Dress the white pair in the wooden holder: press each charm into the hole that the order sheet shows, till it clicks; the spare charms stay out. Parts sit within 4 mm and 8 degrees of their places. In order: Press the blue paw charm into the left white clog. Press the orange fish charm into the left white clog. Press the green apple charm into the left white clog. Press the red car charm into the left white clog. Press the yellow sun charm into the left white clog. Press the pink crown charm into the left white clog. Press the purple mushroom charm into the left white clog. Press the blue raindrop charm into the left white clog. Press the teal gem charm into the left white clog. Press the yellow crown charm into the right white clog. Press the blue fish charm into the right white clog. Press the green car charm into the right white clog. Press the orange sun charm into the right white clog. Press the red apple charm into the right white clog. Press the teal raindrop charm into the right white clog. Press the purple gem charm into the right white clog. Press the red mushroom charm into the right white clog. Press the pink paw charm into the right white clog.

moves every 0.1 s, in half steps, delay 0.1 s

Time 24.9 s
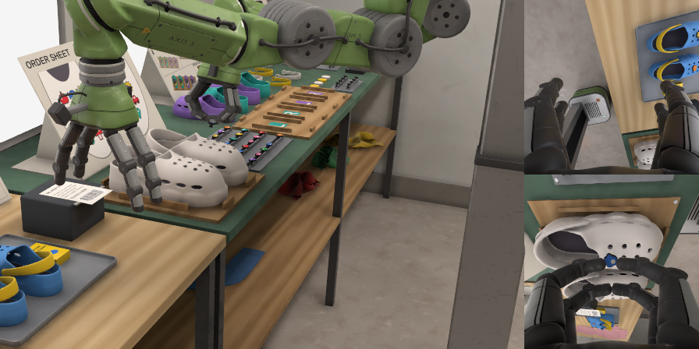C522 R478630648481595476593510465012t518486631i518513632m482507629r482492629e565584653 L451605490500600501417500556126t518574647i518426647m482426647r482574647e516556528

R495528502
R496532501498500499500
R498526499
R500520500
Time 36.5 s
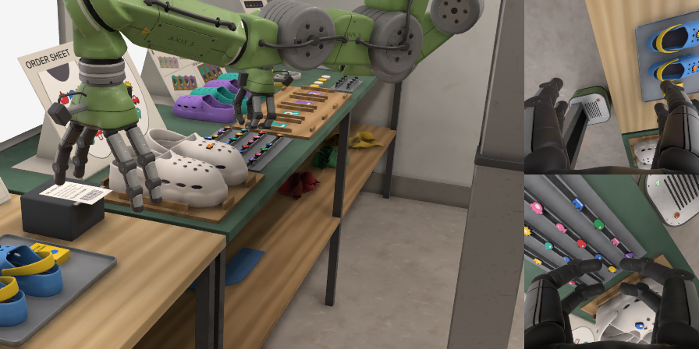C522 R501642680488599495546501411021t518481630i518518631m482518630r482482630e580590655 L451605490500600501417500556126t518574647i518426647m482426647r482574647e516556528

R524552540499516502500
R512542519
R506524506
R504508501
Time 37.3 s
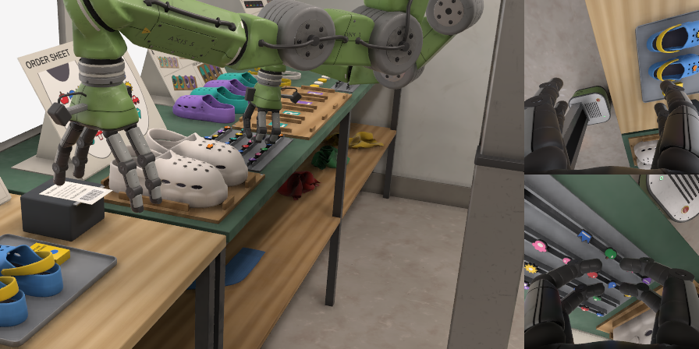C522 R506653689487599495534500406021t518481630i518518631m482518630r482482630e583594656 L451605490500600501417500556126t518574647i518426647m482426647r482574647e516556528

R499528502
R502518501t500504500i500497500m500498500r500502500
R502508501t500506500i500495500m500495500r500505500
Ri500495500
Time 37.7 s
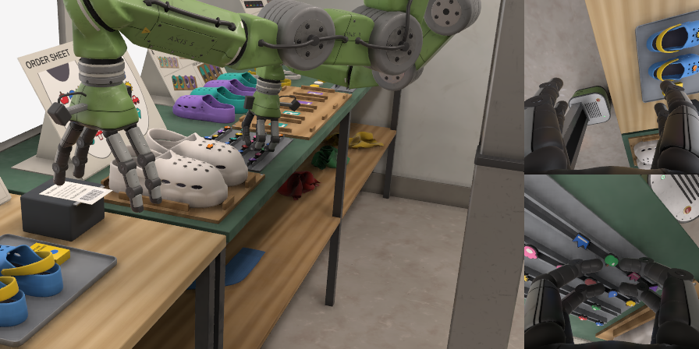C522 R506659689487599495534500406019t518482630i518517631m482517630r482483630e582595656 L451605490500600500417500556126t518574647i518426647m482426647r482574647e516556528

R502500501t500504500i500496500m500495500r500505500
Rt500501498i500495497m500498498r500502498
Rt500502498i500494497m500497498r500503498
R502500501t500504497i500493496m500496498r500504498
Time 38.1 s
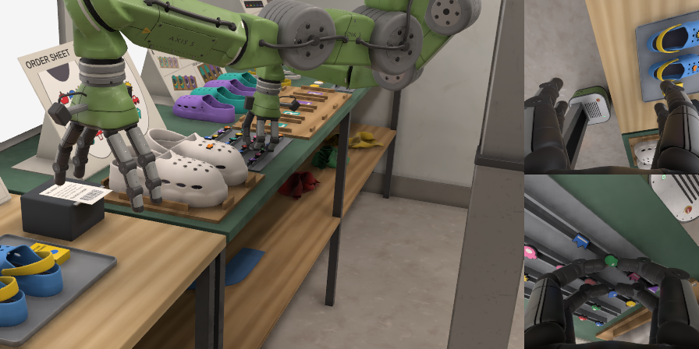C522 R506659689487599495534500406013t518486631i518515631m482512630r482488630e582595656 L451605490500600501417500556126t518574647i518426647m482426647r482574647e516556528

R502490501i500493497
R502478501t500505498i500492497m500497499r500503499
R499456496t500506497i500491496m500497499r500503499
R492438487502500501500t500507497i500490496m500496499r500503499
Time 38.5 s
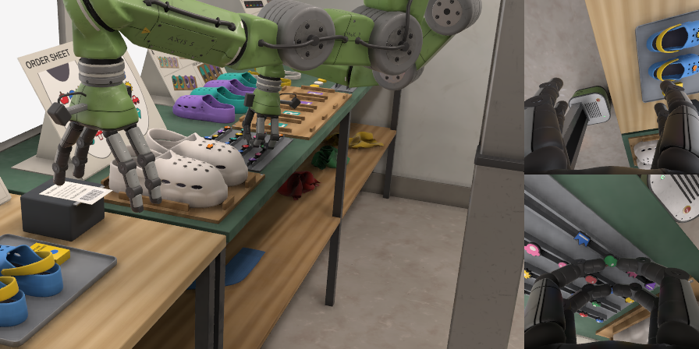C522 R506656689487599495534500406013t518485631i518514631m482508628r482492628e582595656 L451605490500600500417500556126t518574647i518426647m482426647r482574647e516556528

R479432469504500499500t500508496i500489495m500496499r500504499
R467434450506502500500t500509495i500488494m500496498r500504498
R457438438508502501500i500487493
R454446433508502501500t500507496i500489495m500499499r500502499
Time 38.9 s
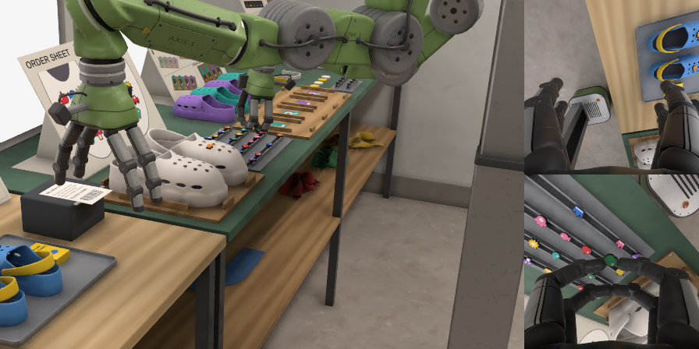C522 R500642681486599499533504406012t518486631i518514632m482506628r482494628e581592655 L451605490500600500417500556126t518574647i518426647m482426647r482574647e516556528

R450452431508502501500t500506497i500491496m500501500r500500501
R449456429508502501500t500505497i500493496m500502501r500499501
R448466426508502501500t500504498i500494497m500502501r500498501
R447478424508502501500i500495497m500502501r500497501
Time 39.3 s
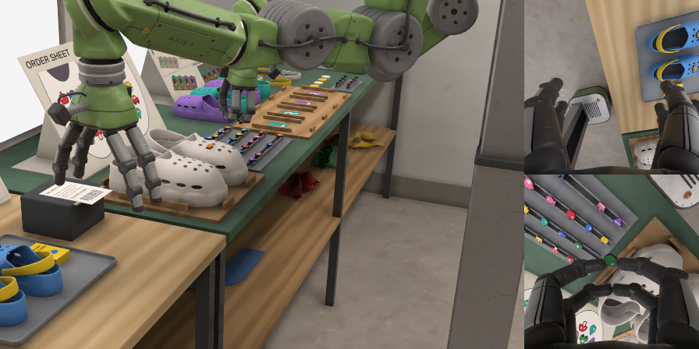C522 R489632666486599507532511406012t518486631i518514632m482508628r482493628e574589653 L451605490500600500417500556126t518574647i518426647m482426647r482574647e516556528

R447490422508502501500t500503498m500502501
R445496421509502503500
R447498422508500503500t500504498i500494497m500499500
R450498427506500502500t500505497i500492496m500498499r500502499
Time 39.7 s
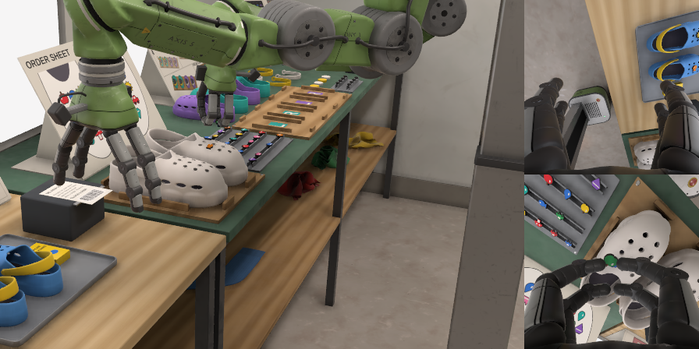C522 R477630649485598514530518406012t518486631i518514632m482510629r482491629e563586648 L451605490500600500417500556126t518574647i518426647m482426647r482574647e516556528

R460500441504500501500t500506497i500491496m500497499r500503499
R472500460
R488500481i500492496
hold
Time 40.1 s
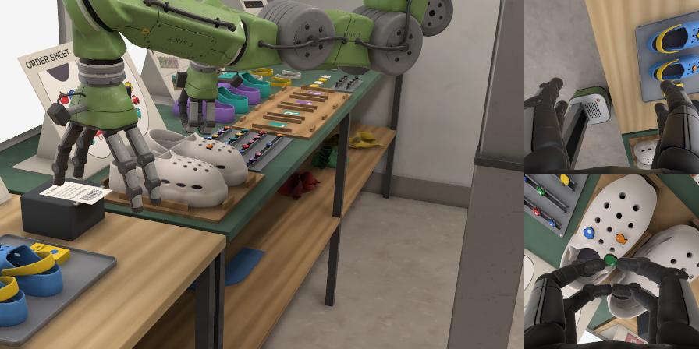C522 R469630638485597517530521407012t518486632i518514632m482507628r482493628e554583642 L451605490500600500417500556126t518574647i518426647m482426647r482574647e516556528

Rt500505497i500493496m500501500r500499500
Ri500494497r500498501
R503502503t500504498i500495498m500502501
R502514505m500502501r500498501
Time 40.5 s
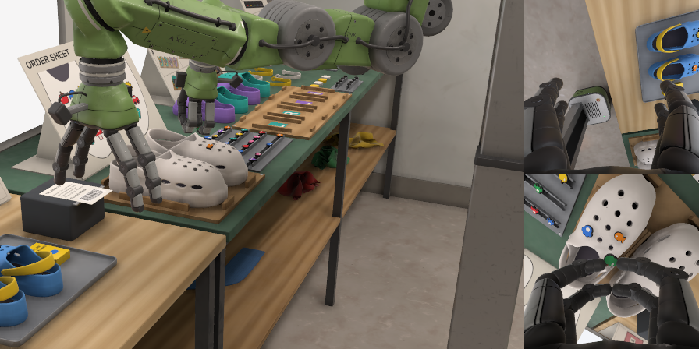C522 R469631638485597517530520407012t518486632i518514632m482508628r482492629e554583642 L451605490500600500417500556126t518574647i518426647m482426647r482574647e516556528

R502528507499500502500i500494497r500499500
R502530507
R504526508m500499500
R502518505t501504497i500493496m500499499r500501499
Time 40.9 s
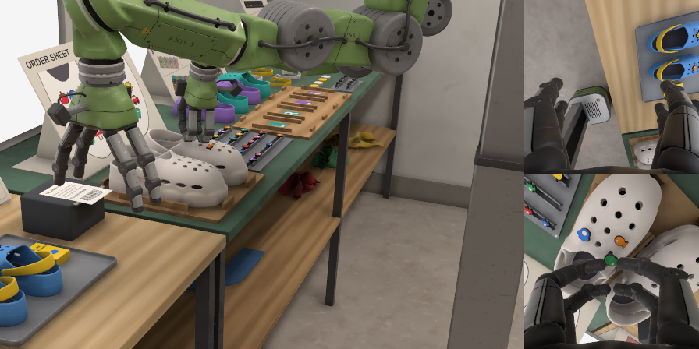C522 R469636639484597516530520407012t518486632i518514632m482510629r482491629e554585642 L451605490500600501417500556126t518574647i518426647m482426647r482574647e516556528

R502512505t501505497m500498499
R503506503
R503506503i500491495m500498499r500502499
hold
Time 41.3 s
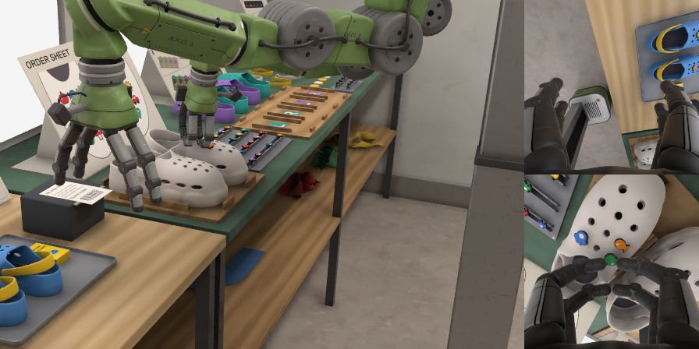C522 R469639640484597516530520407012t519486631i518514632m482508628r482491628e555586643 L451605490500600501417500556126t518574647i518426647m482426647r482574647e516556528

hold
Ri500492496r500501500
hold
R502500501m500501500r500500501
R504510501i500493496
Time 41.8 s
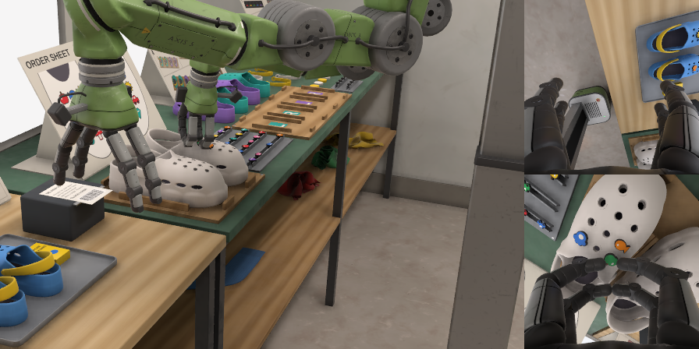C522 R469639640484597516530520407012t519486631i518514632m482507628r482493628e555586643 L451605490500600501417500556126t518574647i518426647m482426647r482574647e516556528

R506518502t499504498i500493497m500501501r500499501
R507522505i500494497m500501501
R509526505t500506498i500491497m500498500r500501499
R509526505t500508497i500488495m500495497r500505497
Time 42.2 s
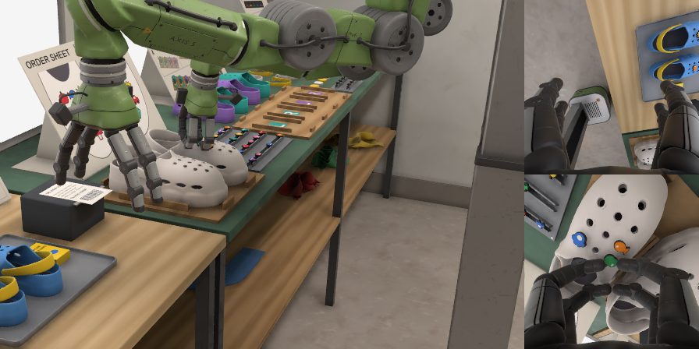C522 R469640640484597517530521407013t518485630i518514630m482508629r482492629e555586643 L451605490500600501417500556126t518574647i518426647m482426647r482574647e516556528

Rt500510496i500486493m500493495r500507495
Ri500485493m500494496r500507496
Rm500494497
R508520503
R506508500
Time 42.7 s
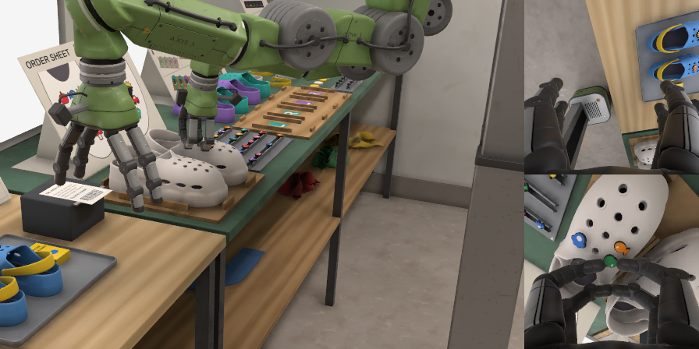C522 R469641640484597517530521407013t518485629i518514630m482506627r482494627e555587643 L451605490500600501417500556126t518574647i518426647m482426647r482574647e516556528

R505496498t500508497i500488495m500496497r500504497
R505494498499500502500t500503498i500496498m500498499r500502499
R504494499498500506500t500499499i500500499m500501500r500499500
R504494499t500498499i500501499
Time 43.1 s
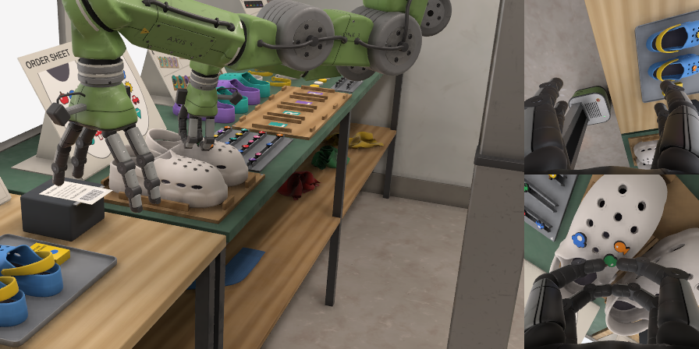C522 R469640640484597517530521407013t518485630i518514631m482506627r482494628e555587642 L450605490500600500417500556126t518574647i518426647m482426647r482574647e516556528

R504492499t500497499i500503499m500502500r500498500
R503486499t500497500m500505501r500495501
R502480501t500500501m500507502r500493502
R500466517500496500500i500501501m500507502r500493502
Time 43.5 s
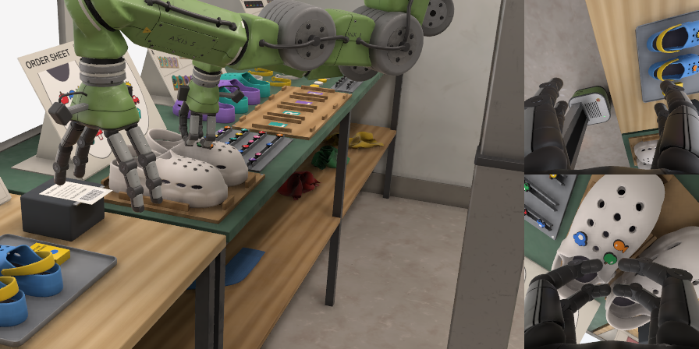C522 R470638639482597516530521407018t518482629i518516630m482509628r482491628e556587643 L451604490500600501417500556126t518574647i518426647m482426647r482574647e516556528

R502458537498492499500
R501466556496482501500m500503501r500497501
R503484569494472498500
R502492573492466497500
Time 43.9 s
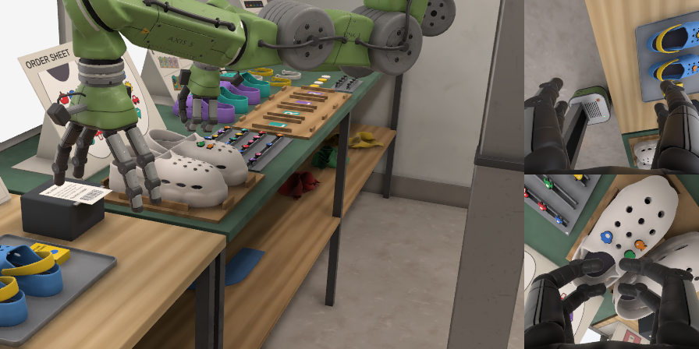C522 R469632646481597513536519409018t518483630i518517631m482515630r482485630e557585645 L451605490500600501417500556126t518574647i518426647m482426647r482574647e516556528

R502496571492464497500
R501498568492464497500
R502500566493466495500
R504506567495466496500
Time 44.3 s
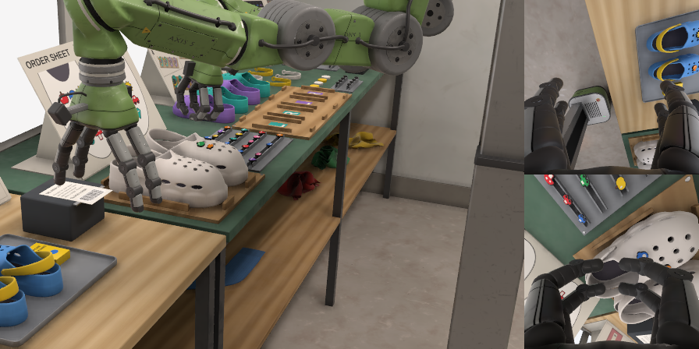C522 R469631660481598503559513420018t518483631i518517631m482516630r482484630e556584652 L451605490500600501417500556126t518574647i518426647m482426647r482574647e516556528

R504514567495466496500
R505524563496464494500
R504530561496464494500
R503538556496466494500
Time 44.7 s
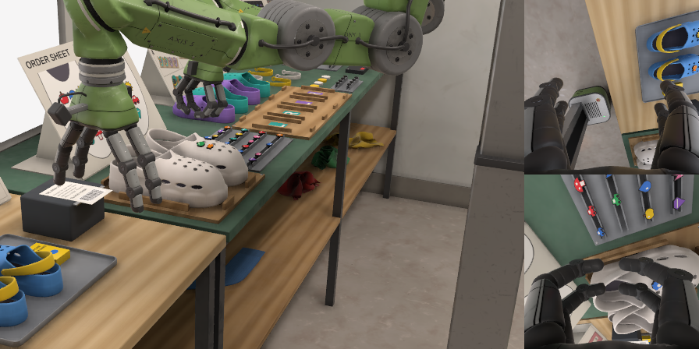C522 R469634673486599494577508437018t518483631i518517631m482516630r482484630e553582659 L451605490500600501417500556126t518574647i518426647m482426647r482574647e516556528

R504546553496466494500
R505554551496468494500
R504558548497472497500
R502554535498482499500
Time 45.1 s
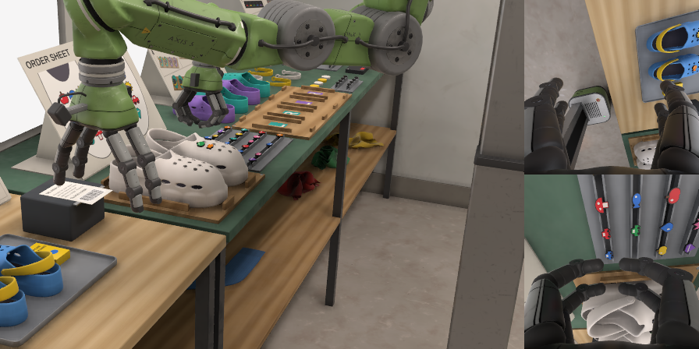C522 R470644684493599488591501458018t518483631i518517631m482516630r482484630e547579666 L451605490500600501417500556126t518574647i518426647m482426647r482574647e516556528

R504546518
R504526508
R504508501502500501500
R502498501
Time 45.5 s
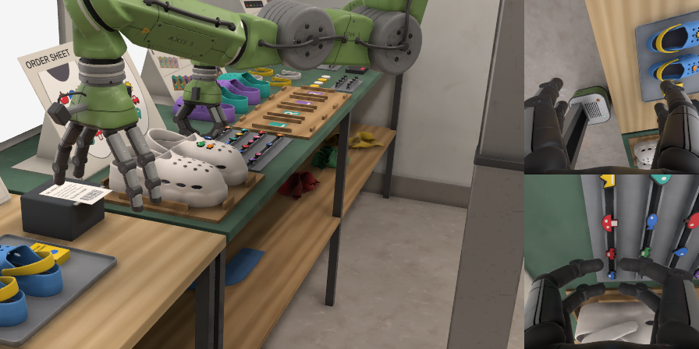C522 R470653689495599486594500466018t518483631i518517631m482516630r482484630e544579670 L451605490500600500417500556126t518574647i518426647m482426647r482574647e516556528

hold
R502500501
R503514499
R503526497
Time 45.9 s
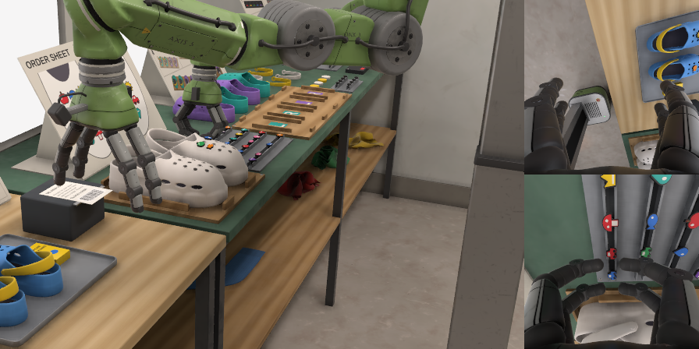C522 R470653689495599487594500466018t518483631i518517631m482516630r482484630e544579670 L451605490500600501417500556126t518574647i518426647m482426647r482574647e516556528

R503526497
R502516501t500504500i500497500m500498500r500502500
R502508501t500506500i500495500m500496500r500505500
R504504501i500495500m500496500
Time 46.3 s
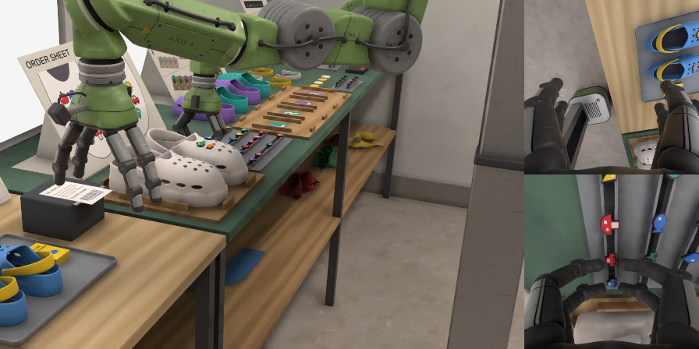C522 R470659689495599487594500466014t518485631i518515631m482515630r482485630e543579670 L451605490500600501417500556126t518574647i518426647m482426647r482574647e516556528

Rt500504500i500495500m500496500r500505500
Rt500500499i500497498m500498499r500501499
Rt500503497i500492496m500495497r500505497
Rt500506495i500488492m500491494r500509494
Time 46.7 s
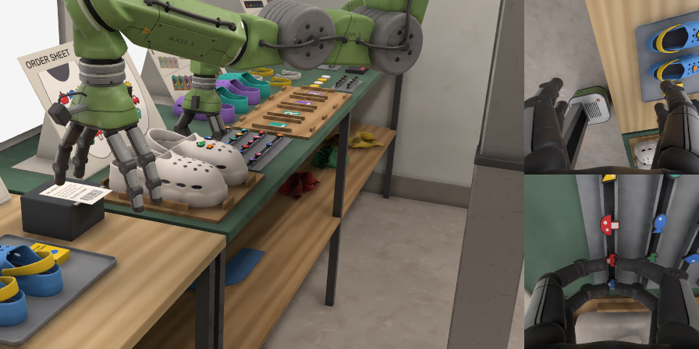C522 R470659689495599487594500466010t518487631i518513631m482511630r482489630e543579670 L451605490500600501417500556126t518574647i518426647m482426647r482574647e516556528

R502490501t500507495i500488493m500491495
R503476499t500509495i500486493m500493497r500507497
R505452491499500502500
R511432483499500504500
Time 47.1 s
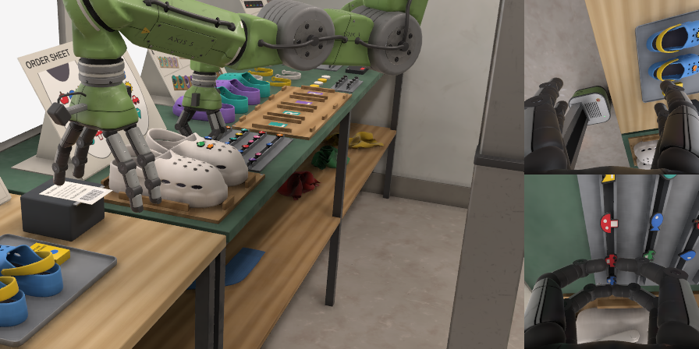C522 R470656689495599487594500466010t518487631i518513631m482506627r482494627e544579669 L451605490500600500417500556126t518574647i518426647m482426647r482574647e516556528

R522422461495500509500
R532420441490500511500
R537428426486500514500
R537436420486500514500t500508495i500488493m500495497r500505497
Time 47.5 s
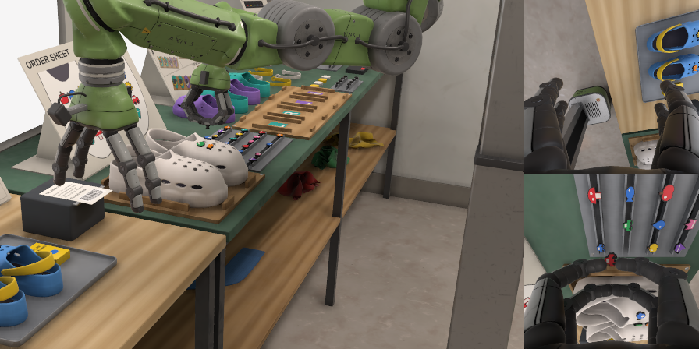C522 R474640679488598483594506465010t518487631i518513631m482507627r482494628e553582665 L451605490500600501417500556126t518574647i518426647m482426647r482574647e516556528

R542450413486500514500m500496498r500504498
R544462407486498514500i500489494
R547480404485498514500
R546494408487500512500
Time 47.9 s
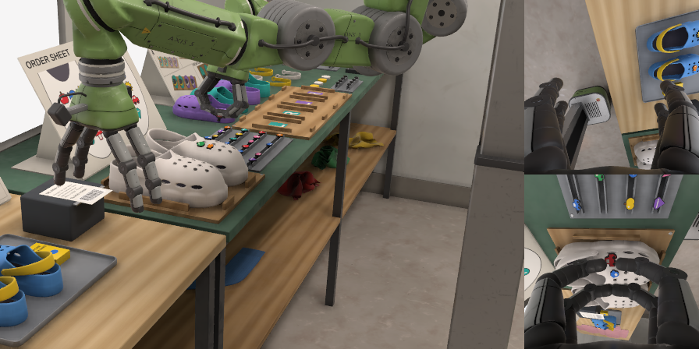C522 R481631663478594476593513465010t518487631i518513631m482507628r482494628e568587657 L451605490500600501417500556126t518574647i518426647m482426647r482574647e516556528

R537504426490500509500
R525508447
R512508472
hold
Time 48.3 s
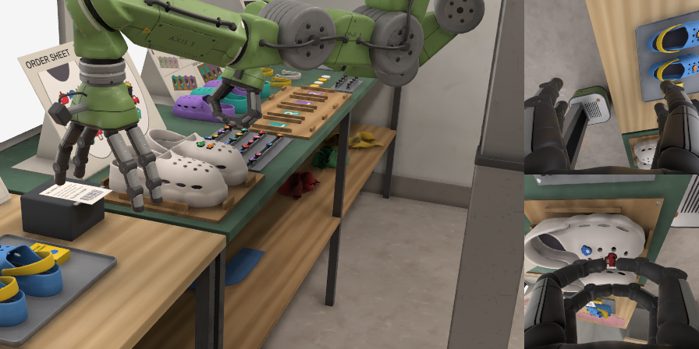C522 R488630647472591470592517464010t518487631i518513631m482507628r482494628e580591652 L451605490500600501417500556126t518574647i518426647m482426647r482574647e516556528

hold
hold
R501512498498498499500
R499524496
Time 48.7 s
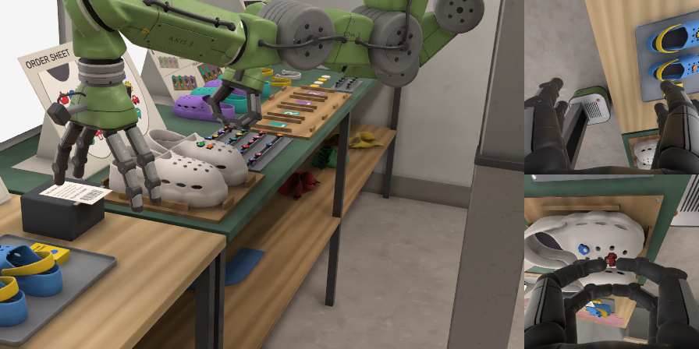C522 R488631646472591470592516464010t518487631i518513631m482507628r482494628e580592652 L451605490500600500417500556126t518574647i518426647m482426647r482574647e516556528

R498528495497500501500
R495524496
R496520499
R499512497500500500500
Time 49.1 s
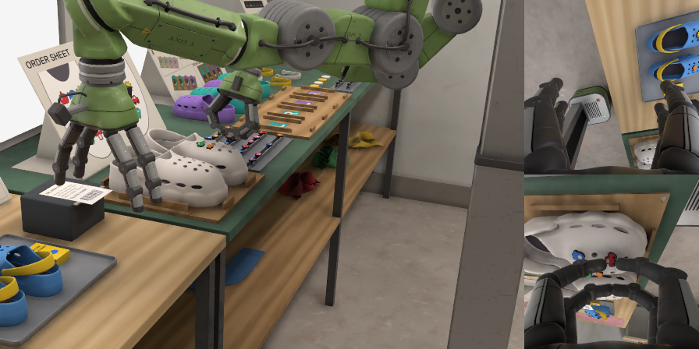C522 R488637644472591468592516464010t518487631i518513631m482507628r482494628e580593652 L451605490500600501417500556126t518574647i518426647m482426647r482574647e516556528

R501508498
R502506501
hold
hold
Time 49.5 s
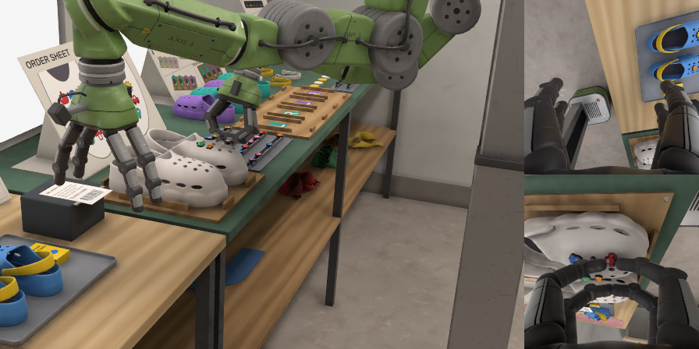C522 R487639644473591468592515464010t518487631i518513631m482507628r482494628e580593652 L451605490500600501417500556126t518574647i518426647m482426647r482574647e516556528

R502498501
hold
R502500501
R502508501
R503516499
R504520499
